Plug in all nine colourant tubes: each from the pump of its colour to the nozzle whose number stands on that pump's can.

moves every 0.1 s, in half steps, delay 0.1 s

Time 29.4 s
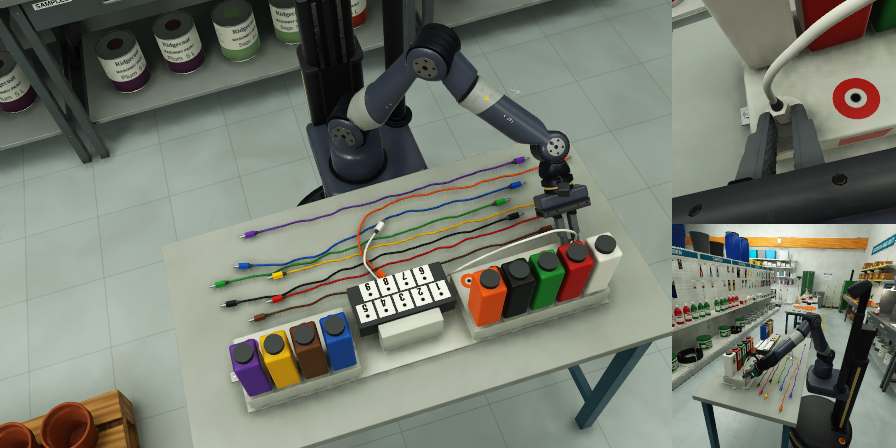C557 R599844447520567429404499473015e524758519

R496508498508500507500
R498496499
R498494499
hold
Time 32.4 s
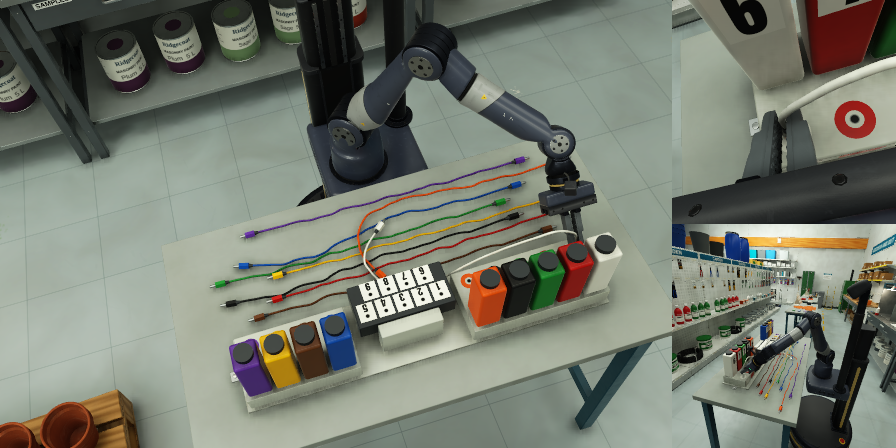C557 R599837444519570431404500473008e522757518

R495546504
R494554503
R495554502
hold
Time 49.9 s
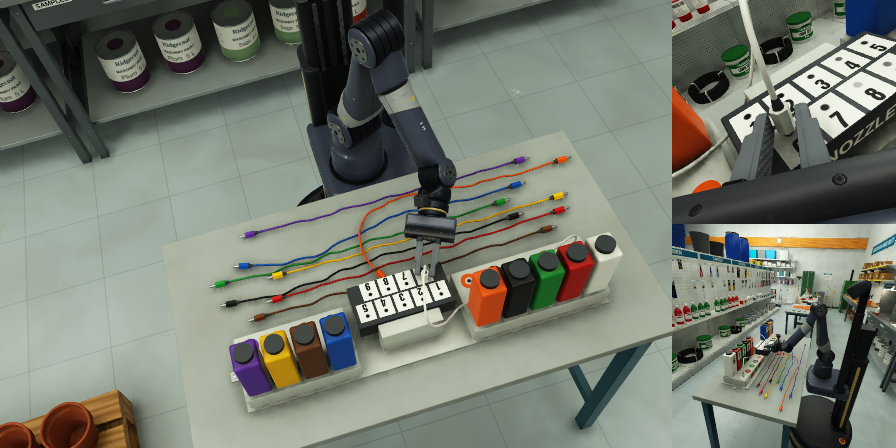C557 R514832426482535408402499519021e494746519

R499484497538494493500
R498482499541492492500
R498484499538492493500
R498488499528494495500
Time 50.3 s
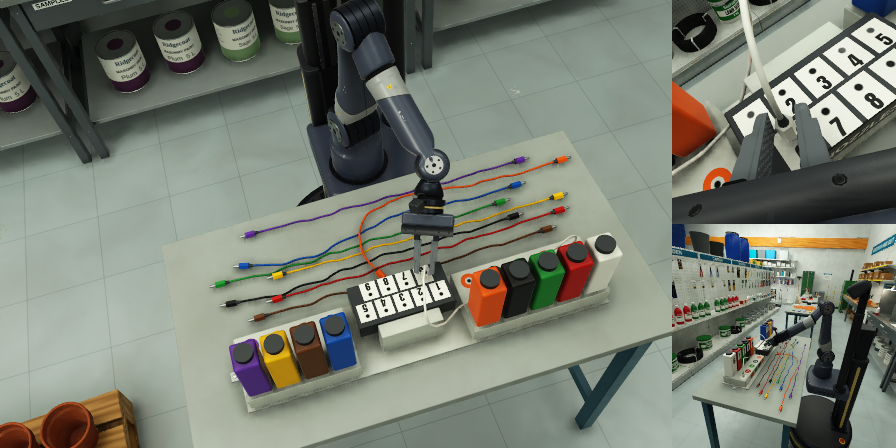C557 R513829426489561421401500514021e485743528

R500492500520496497500
R499496502513498498500
hold
hold
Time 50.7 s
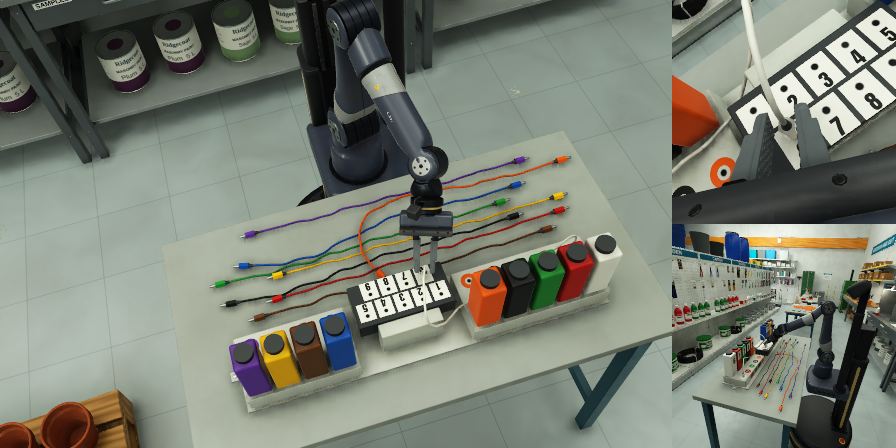C557 R514827426493571430401501511021e483742530

R500500500499500502479
hold
hold
hold
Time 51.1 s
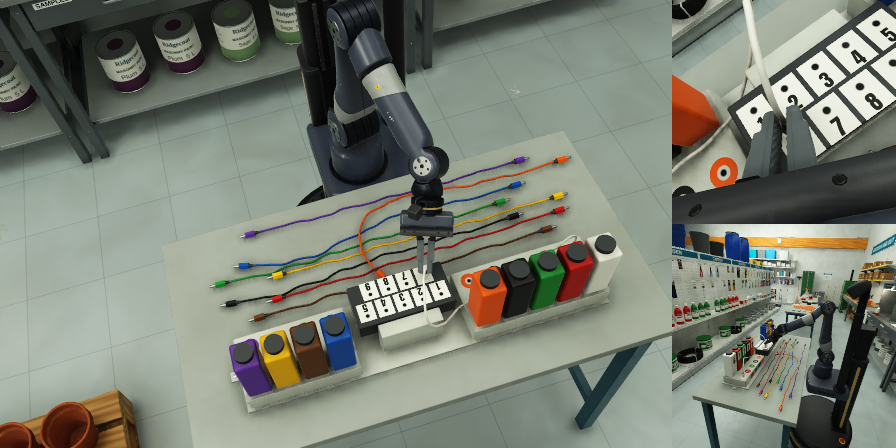C557 R514827426492571430401500511007e483742530

R499500502501500503500
hold
R499500502500500500500
hold
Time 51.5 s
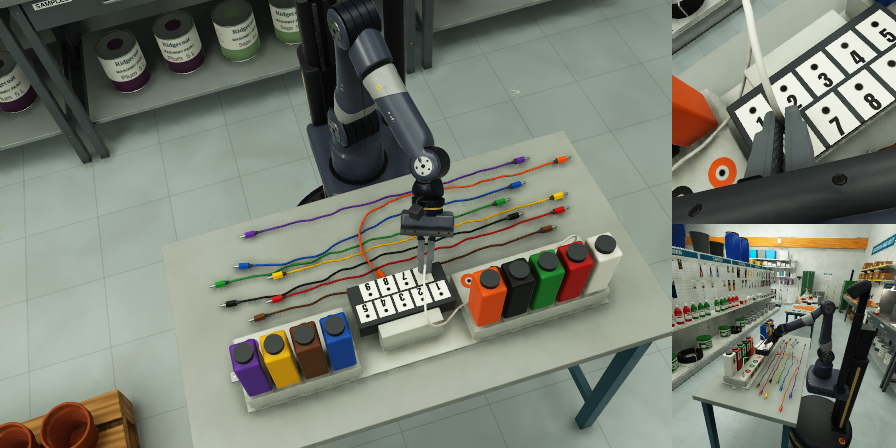C557 R514827426491571430401499511006e483742529

R500502500
R499512502
R499522502
R498536504
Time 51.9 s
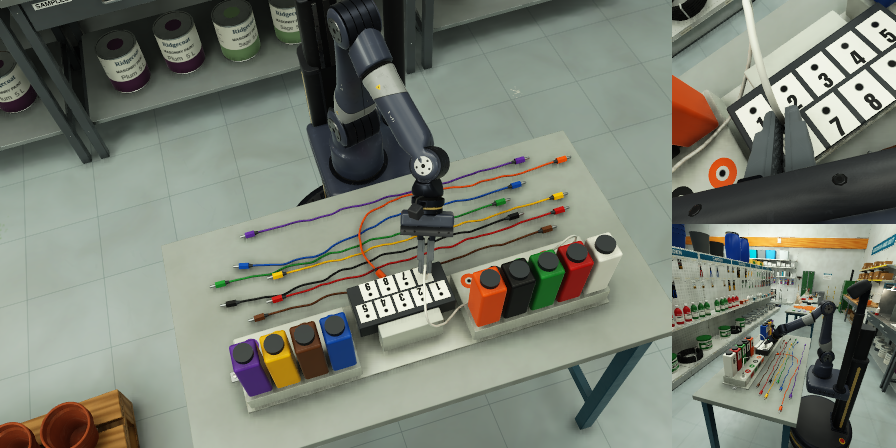C557 R514827426492569428401500511006e483742529

R497548505
R497550505
R497542501
R498536499
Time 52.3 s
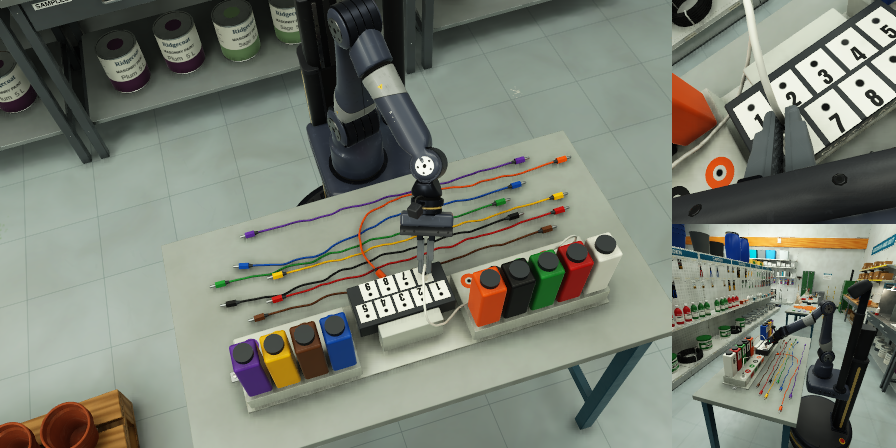C557 R514829426492567426401500511006e484742529

R498528499
R499516497
R500506496
R500504496
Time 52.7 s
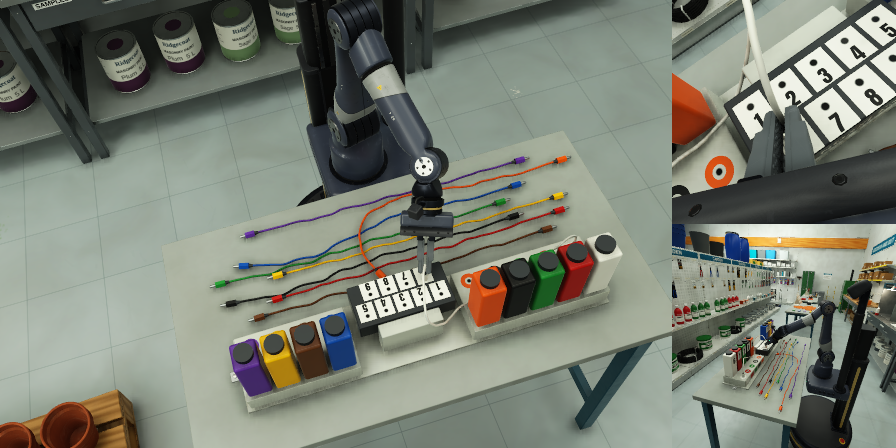C557 R514829426492570429401500511006e484742529

hold
hold
R500500500
hold
hold
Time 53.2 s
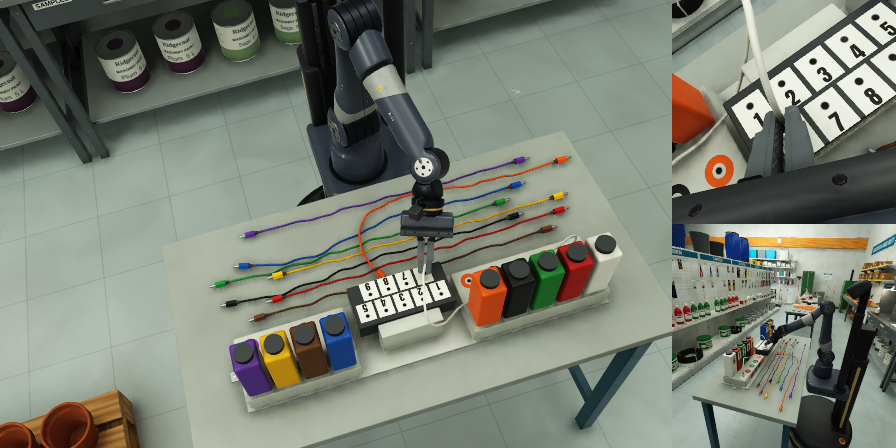C557 R514829426492571430401499511006e484742529

hold
R500500500500500500518
hold
R498500499
hold
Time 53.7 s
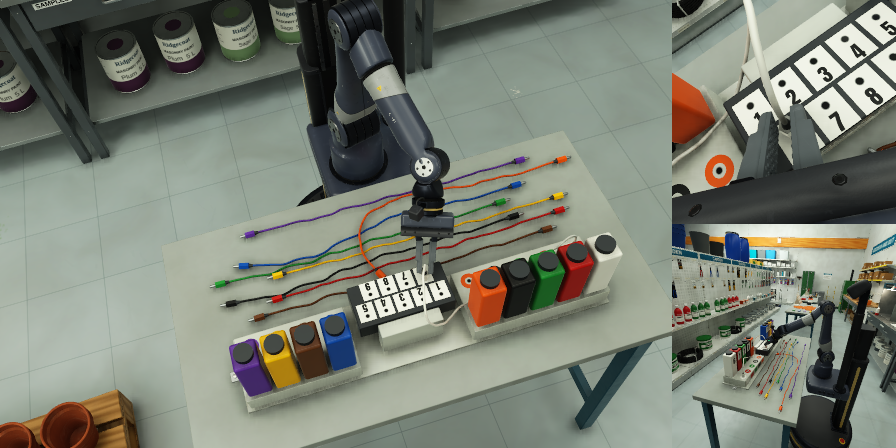C557 R514829426491571430401499511023e484742529

R499496502
R501492507
R500484516501502498500
R499472531501504494500
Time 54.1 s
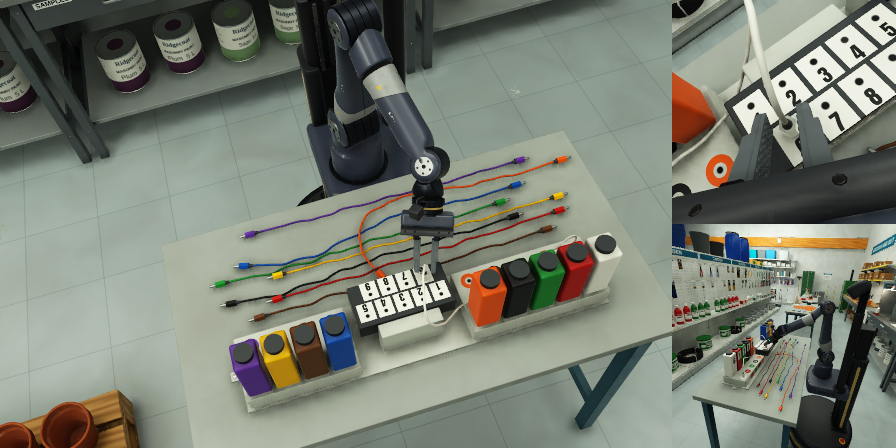C557 R514828427491571430401499511024e483742531

R500464543502510488500
R496468550506520481500
R491474550510528473500
R490480549510534465500
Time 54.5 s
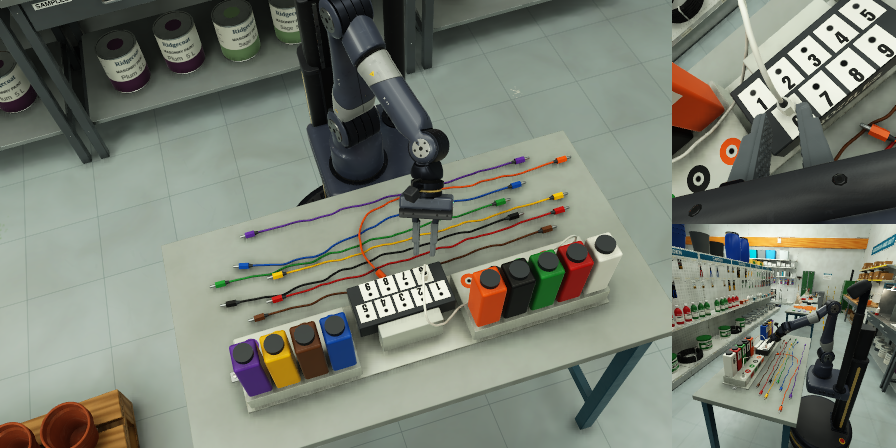C557 R514821437492574433403510522024e477741541

R486486547512538461500
R483492543513538459500
R478498536512538461500
R472506526512538461500
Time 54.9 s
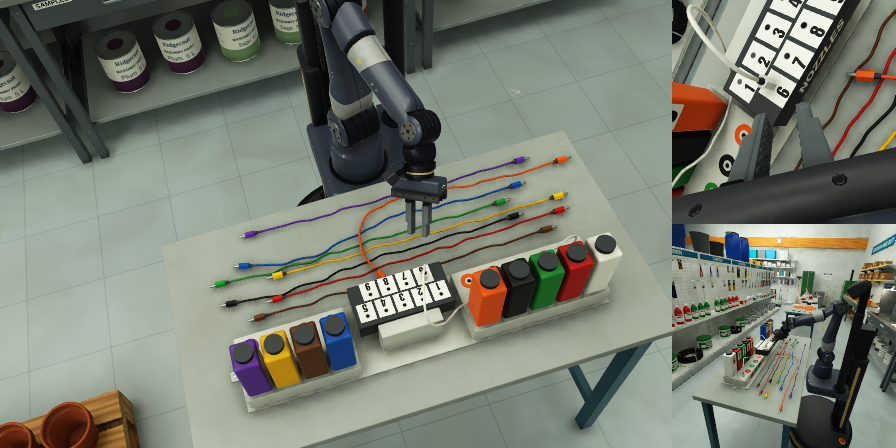C557 R511819446497580440417531546024e473742548

R467516519512538461500
R464522512512540461500
R460526510512538461500
R459526509510538460500
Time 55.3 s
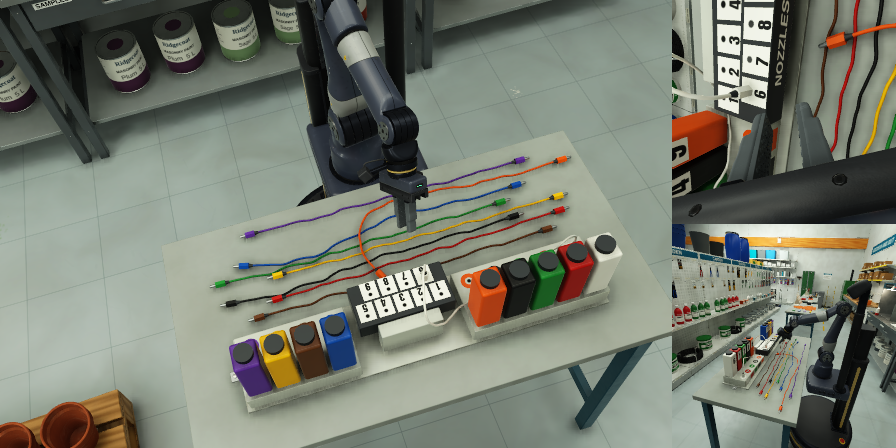C557 R505821450505585447446547570024e472742553

R459524509510538460500
R459524508512538461500
R459526508512538461500
R461526509512538461500
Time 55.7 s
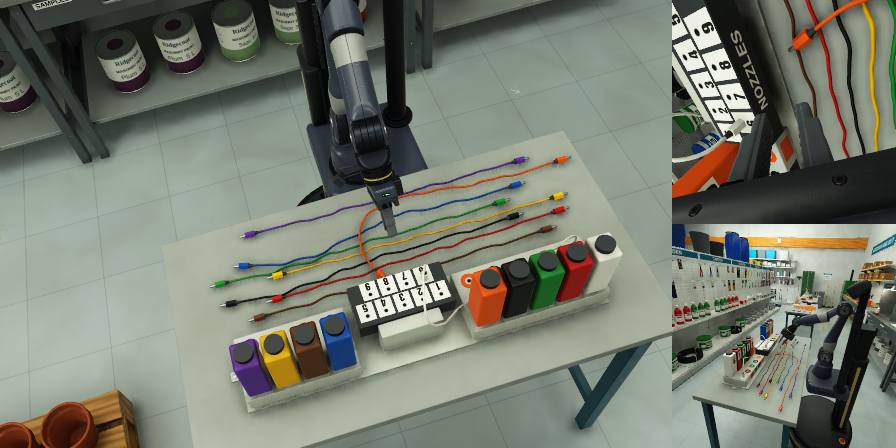C557 R495828452518586452488550586024e475742556

R461524509513540459500
R461524509512540461500
R462524507512538461500
R465524506512538461500
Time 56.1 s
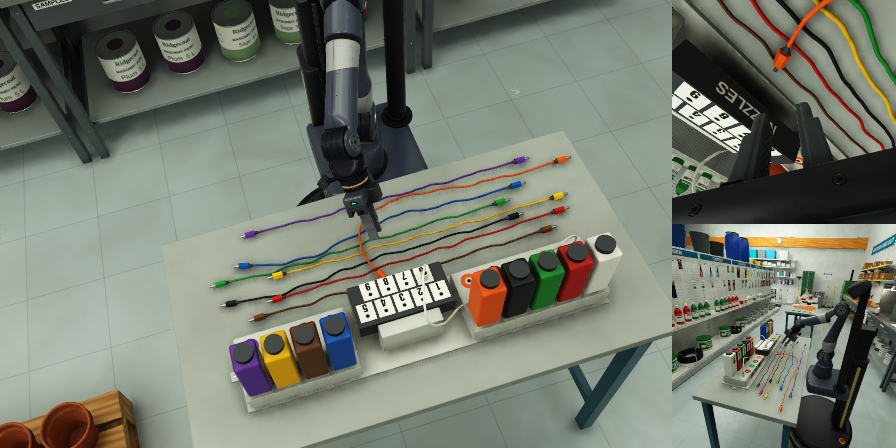C557 R487833454530583453529540587024e478742553

R470526502511538463500
R480532498511538463500
R491536495511536463500
R502536492509532466500
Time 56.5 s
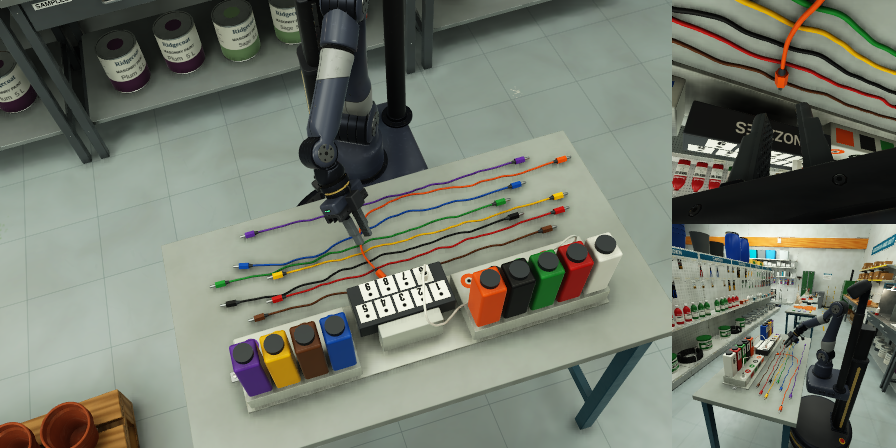C557 R481838454539577450558522579024e478741547

R507532492509528471500
R506524494507520479500
R504514497504512488500
hold
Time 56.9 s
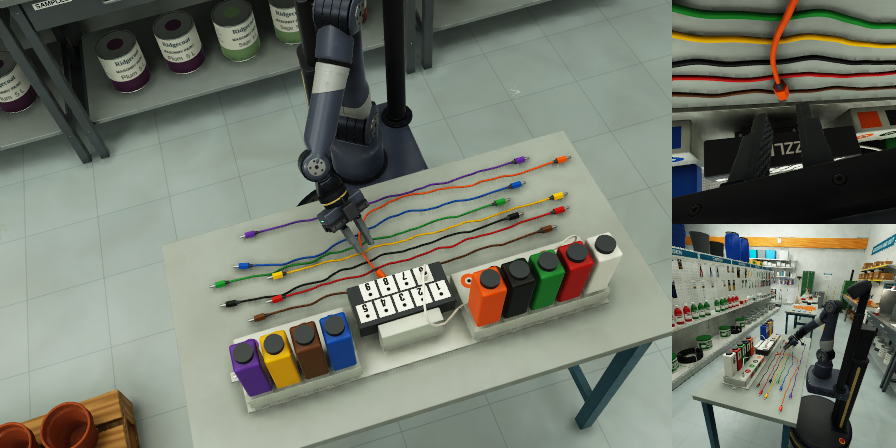C557 R482845453545572446575502566024e475741538

R500500500
R498500499500500500500
hold
R502502496
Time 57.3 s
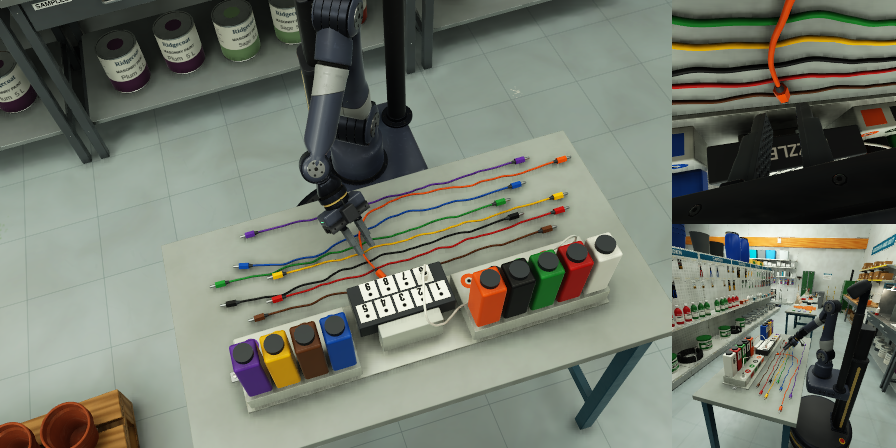C557 R482846452545571446577500564024e475741537

R509510487500502500500
R518522476
R527534462500502500500
R529540459500504500500
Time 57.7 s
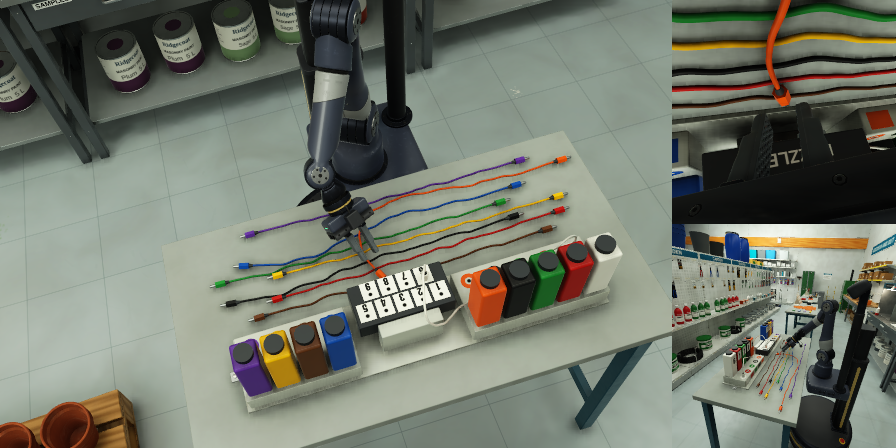C557 R486851447544571445578500563024e473742529

R522538468
R514530478
R509522487
R506514494
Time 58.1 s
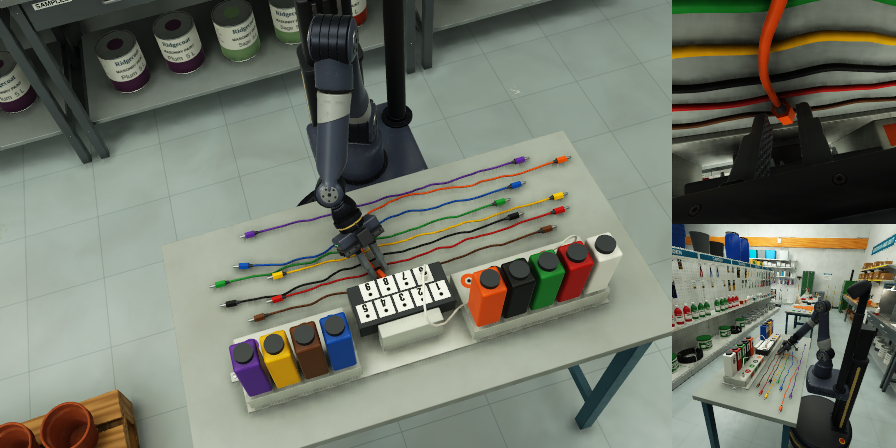C557 R490858442543571445579500562024e472745518

hold
hold
R499500502501500498476
hold
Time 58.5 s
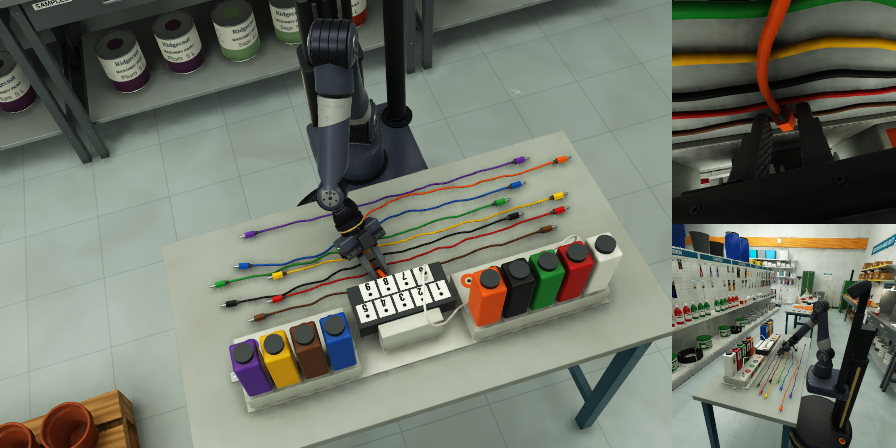C557 R490858441544571445579500562019e472745517

R500500500
hold
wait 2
R499490502
R497476505499500502500
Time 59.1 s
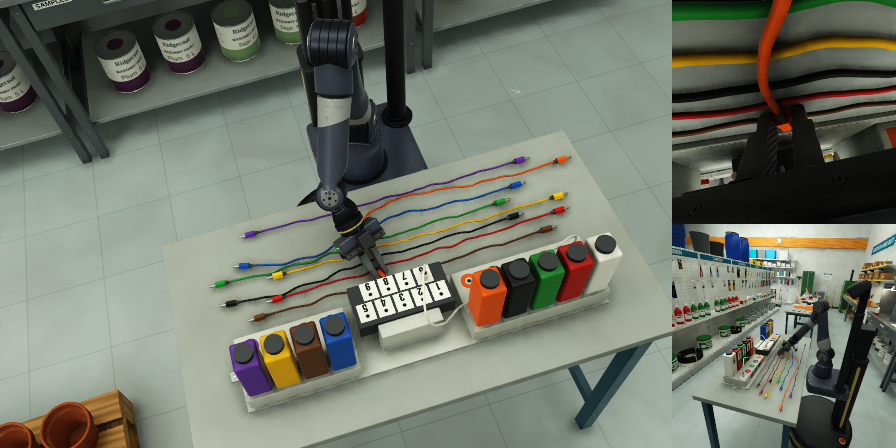C557 R490858441544571445579499562015e472745518

R496458507496496503500
R501446507496492507500
R508448507491484516500
R518454505488474523500
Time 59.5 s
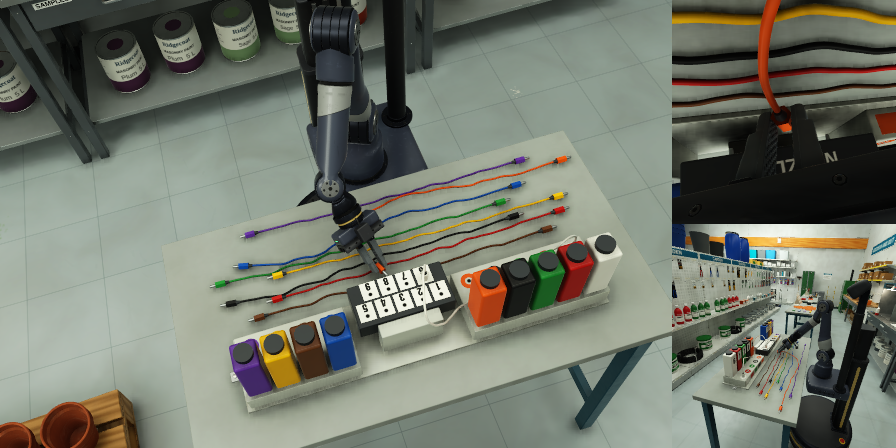C557 R490849443543571445576504565015e475742530

R523460503485466528500
R526468503485464533500
R527470501484462534500
R529468502482460533500
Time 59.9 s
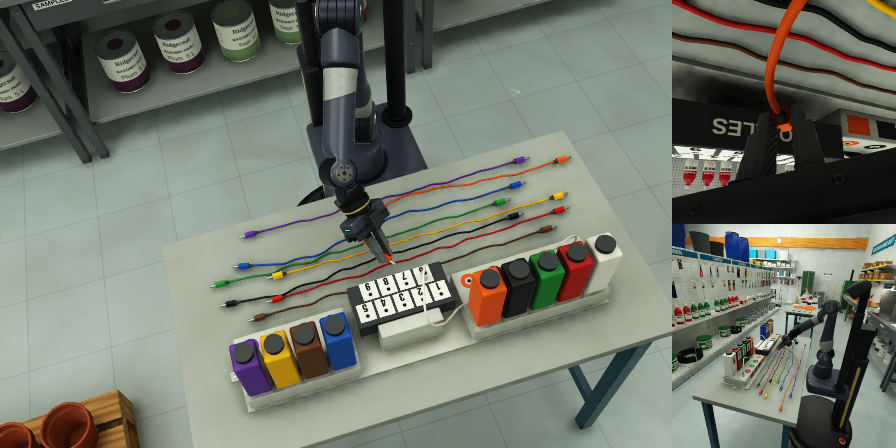C557 R494842444541574447558524578015e476741537

R528468504482462533500
R529468502482462533500
R527470501482462533500
R527470501484462534500
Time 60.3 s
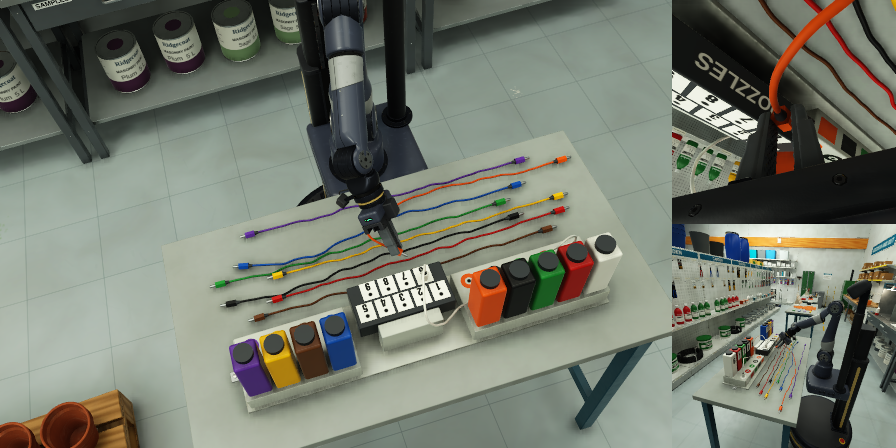C557 R502834444535577448519549585015e476741545

R529472502484462534500
R533476502482462533500
R536480501483462532500
R538486502485462533500
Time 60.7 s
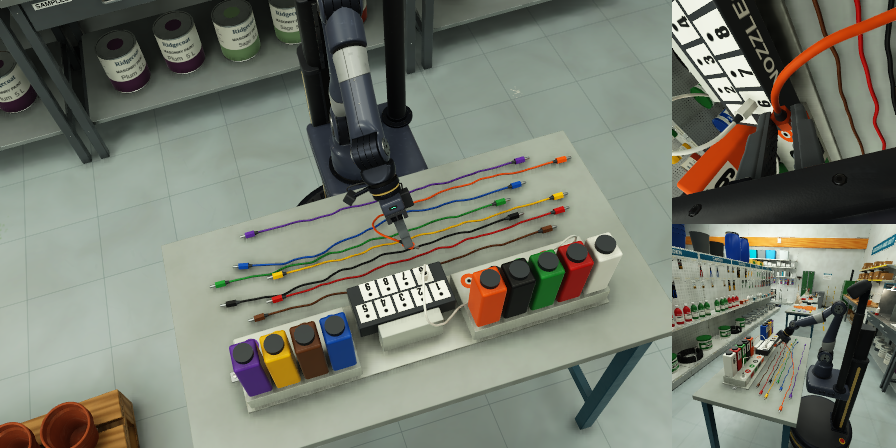C557 R508828445530579446480560578015e475741548

R538490502482462533500
R540490501482462533500
R542490502484462534500
R542492502484462534500
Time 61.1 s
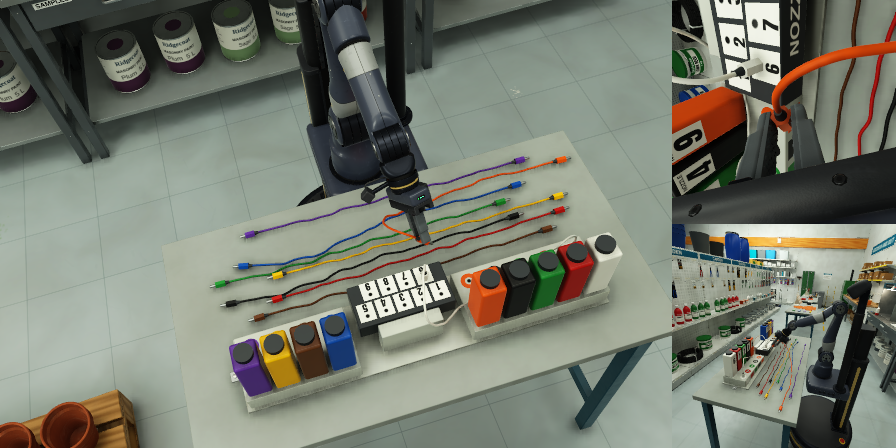C557 R516826445526579444449560562015e474741548

R540492501482462533500
R539490503482462533500
R542490502482462533500
R540492501484462534500
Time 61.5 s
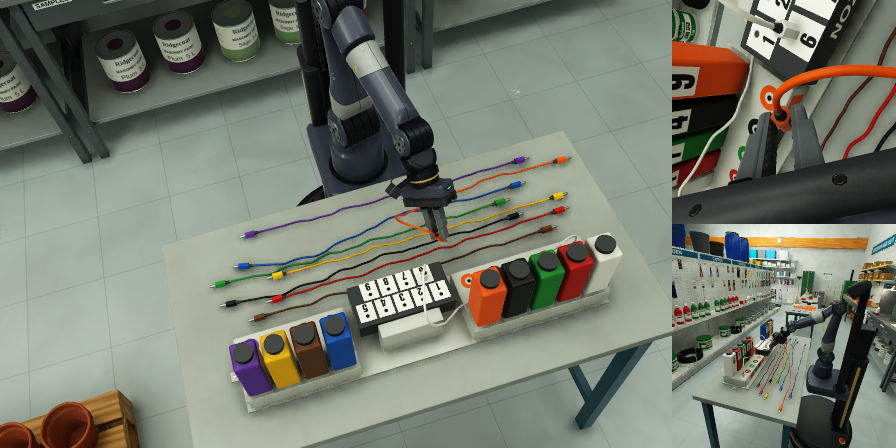C557 R526824446521577440417547531015e475741545

R538494498484462534500
R533496493482462533500
R526504482482462533500
R519512474485462533500
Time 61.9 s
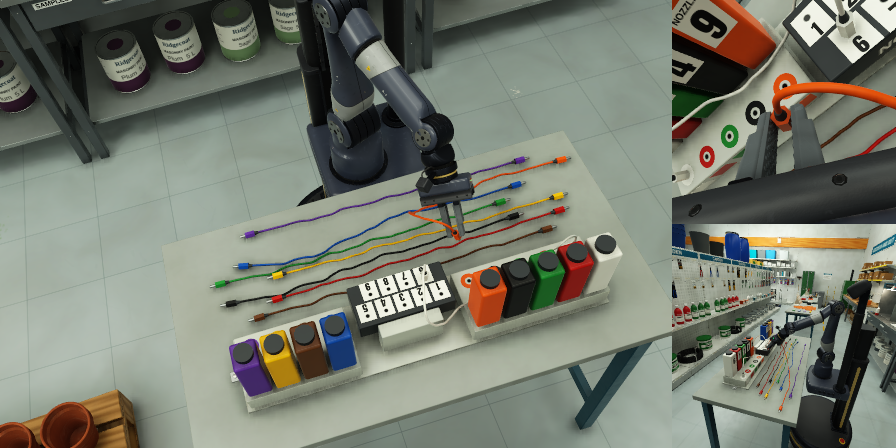C557 R534823445519574435403525501015e478741540

R515520465486466531500
R511526458487472525500
R510530451491482516500
R510528451495490509500
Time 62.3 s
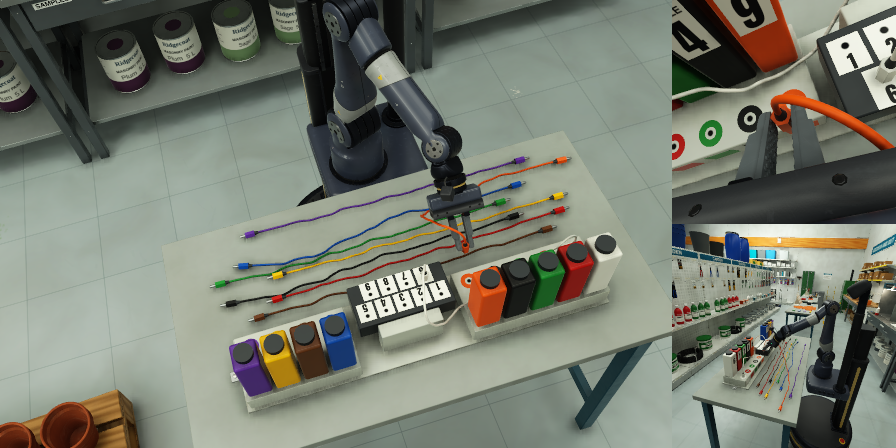C557 R537827438519572433403505478015e482742534

R508522464
R506514476
R501506489
R499500497
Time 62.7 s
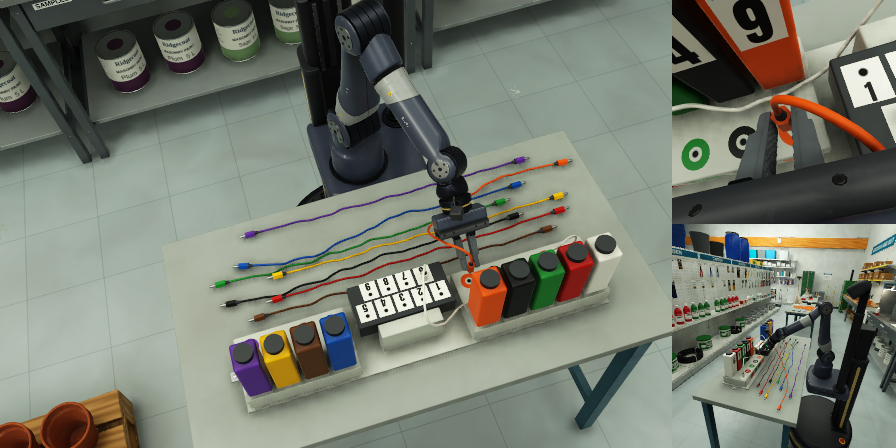C557 R540833429519571432404501473015e488743525

hold
hold
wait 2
R497510501499500502500
R497522501498500504500
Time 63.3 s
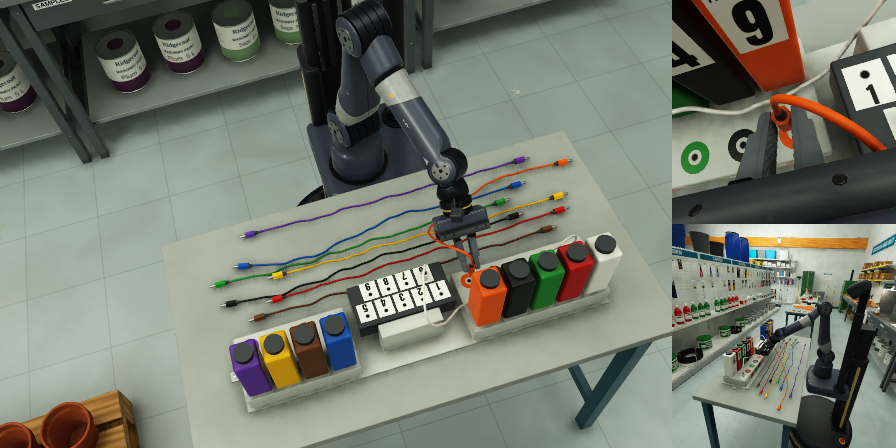C557 R540833429519571432404500473015e488744525

R499530502
R497532501497498501500
R497528501
R497526501500500500500
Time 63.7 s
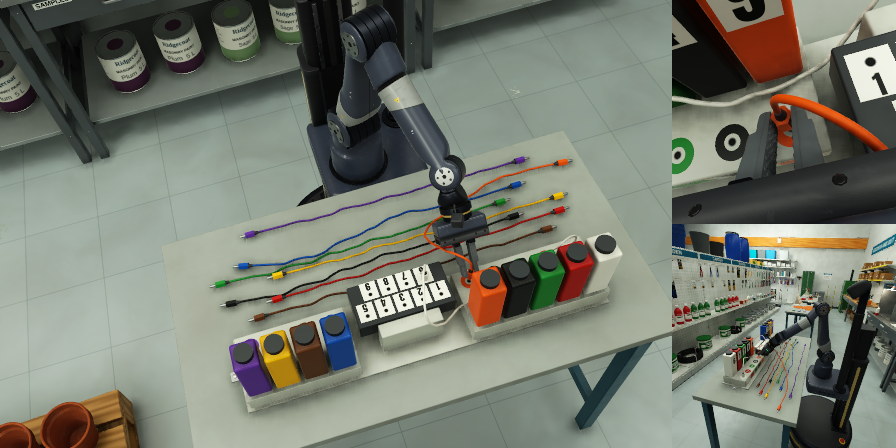C557 R539840429519570431404498473015e491745521

R498528504
R498534504
R497538505
R497546505
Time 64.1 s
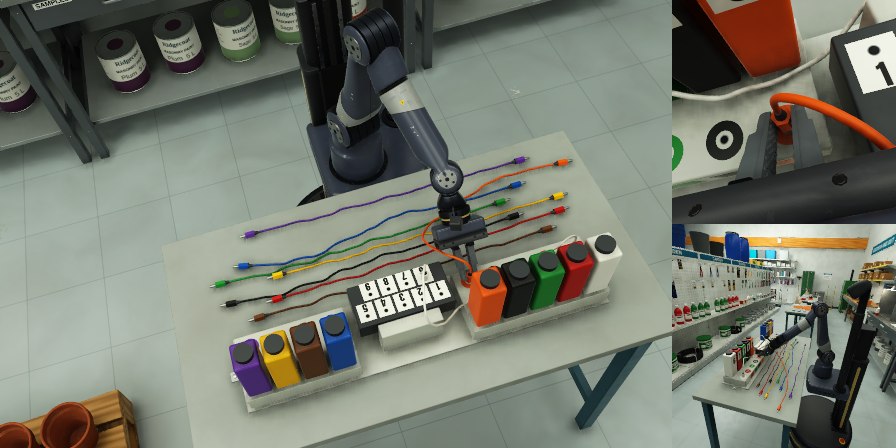C557 R539842429519568429404498473015e492745520

R497542505
hold
R496532503
R496522503
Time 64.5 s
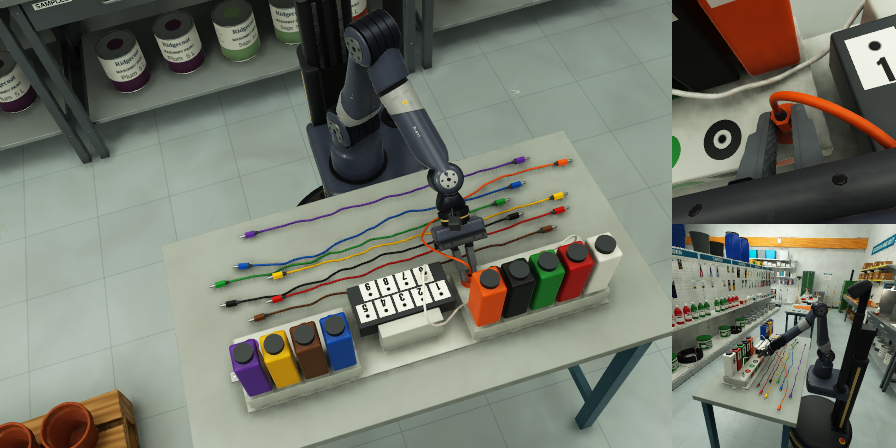C557 R539843429519567428404499473015e493745519

R497510501
R499502502
R499500502
hold
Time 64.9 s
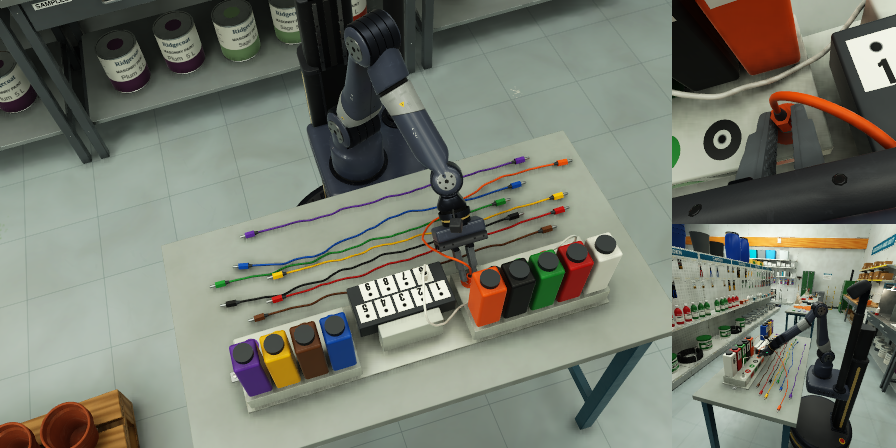C557 R539843429519569431404499473015e492746520

hold
R499500502502500501510
R499500502502500501509
hold
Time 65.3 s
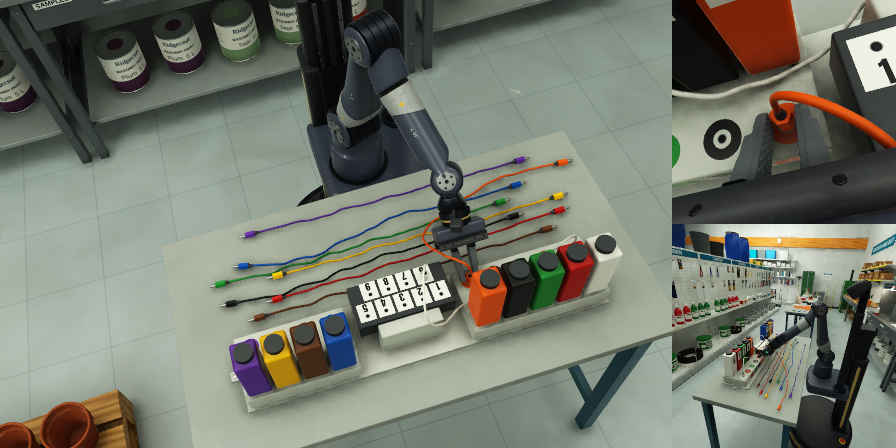C557 R539843429518570431404498473025e492745519

hold
R497498501
R496492507
R493482517
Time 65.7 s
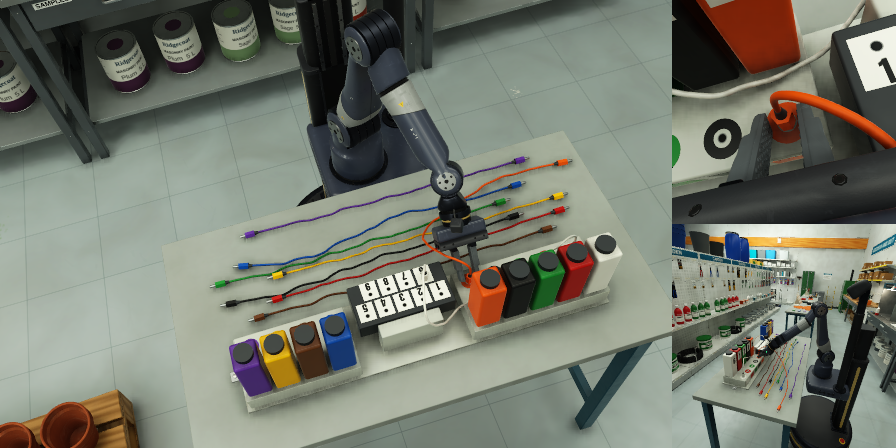C557 R539843429518570431404498473024e492745520

R492468532503504499500
R486458547506508497500
R481448560515514490500
R480446571525522484500
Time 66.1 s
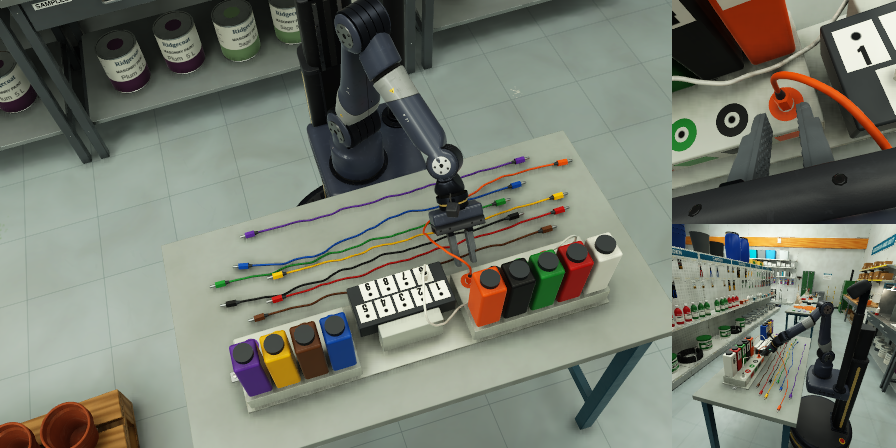C557 R537834439517573434402503479024e485742531

R491454579534528480500
R508466582537532477500
R531484581538534475500
R550502579540534476500
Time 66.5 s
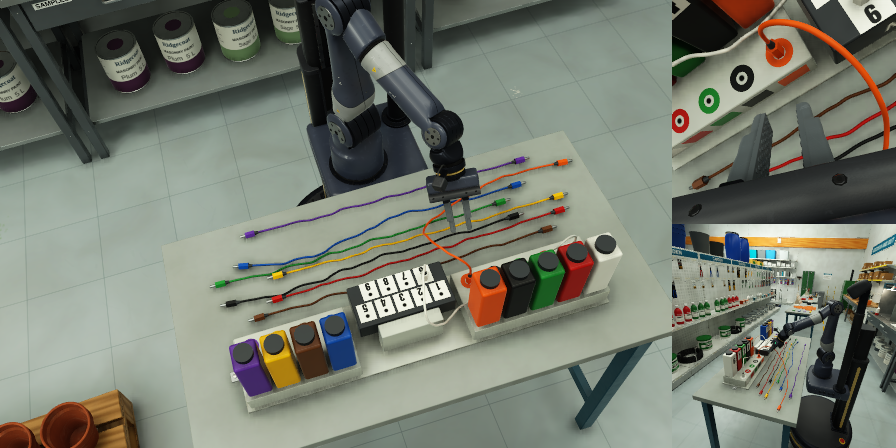C557 R537827454517584449402520501024e478741540

R565512578540532476500
R571518579538532475500
R573518580539534473500
R572518577540534476500
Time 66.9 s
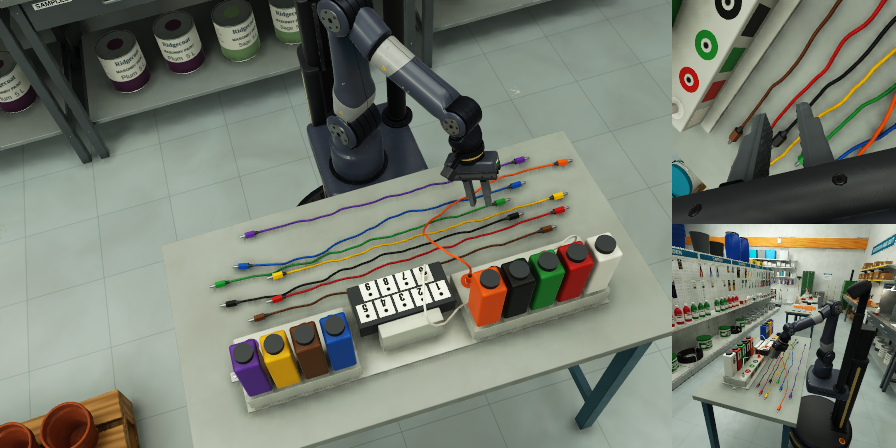C557 R553830474524593472413533536024e480741539

R574516578540534476500
R575516579541534474500
R575514579539534473500
R575514577538534475500
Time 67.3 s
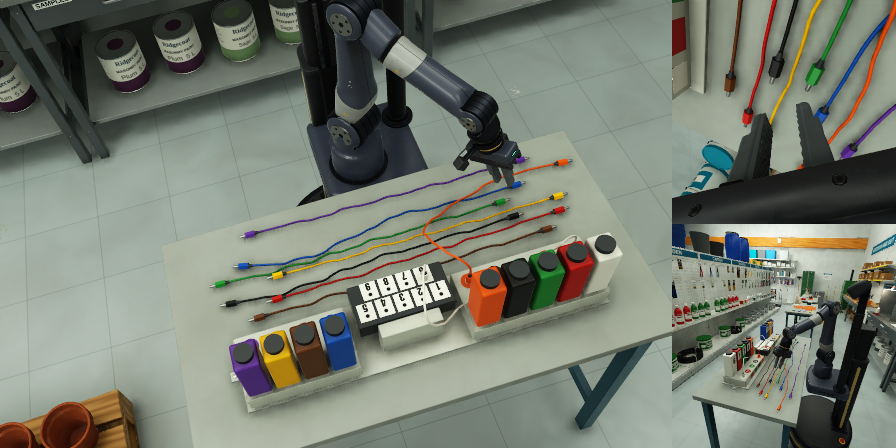C557 R567833489535593490429533562024e483742537

R575514577540534476500
R573514576538534475500
R572518573539534473500
R570522568541534474500
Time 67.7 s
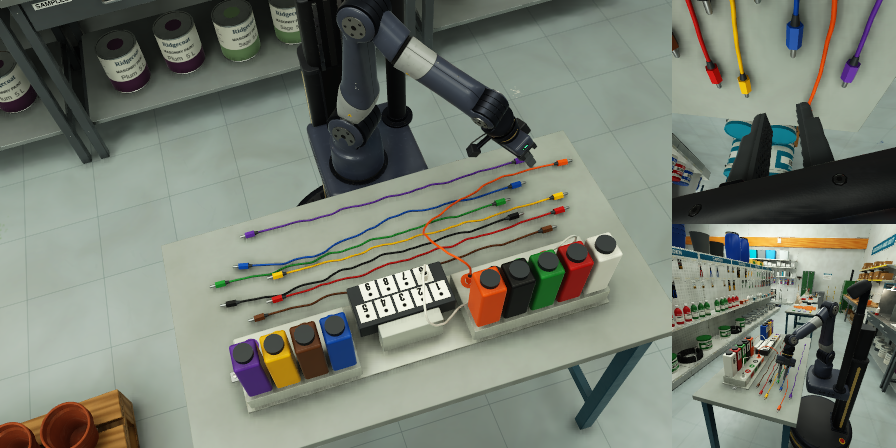C557 R585836508553584507456520587024e490742535

R561534551537532477500
R547542535532530479500
R529540518525522484500
R513530505515514490500
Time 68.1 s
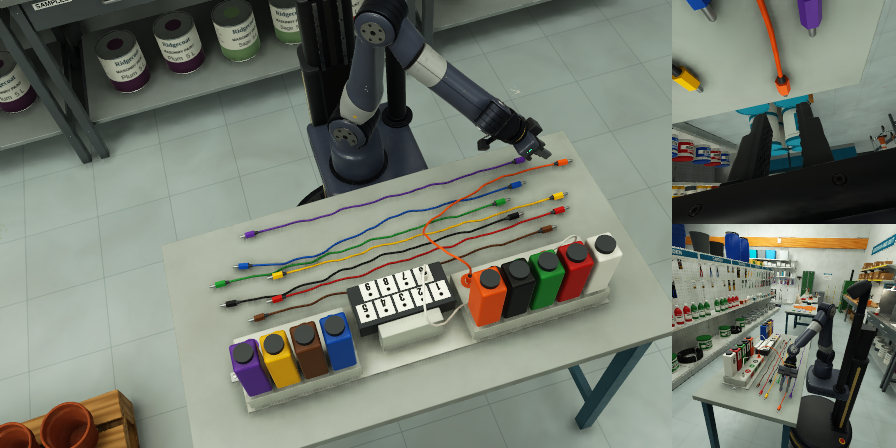C557 R596844516567573514477503597024e499745532

R504516500507508495500
hold
hold
hold
